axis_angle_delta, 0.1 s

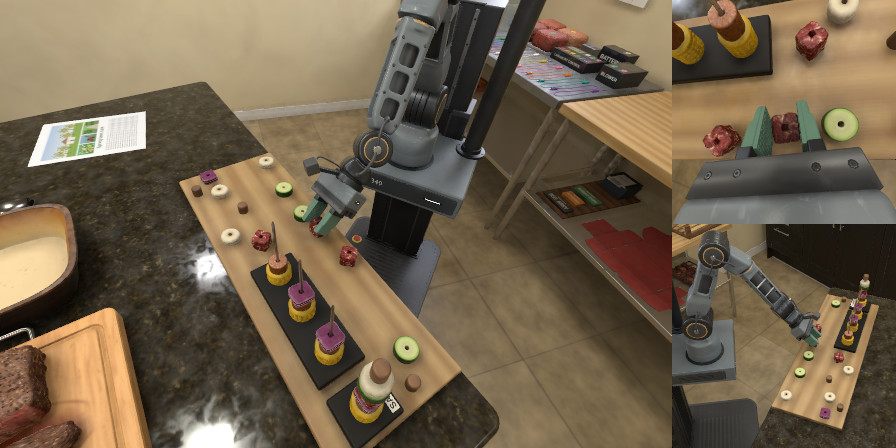R 507 -69 56, 66 -29 -69, -41 -91 0, 32. Base. Camera 908 151 552, -62 -27 -74, -45 89 5

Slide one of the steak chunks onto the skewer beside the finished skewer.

position: 0.6 0.5 1.9; gripper: 2.9
base: 0.0 0.0 0.0
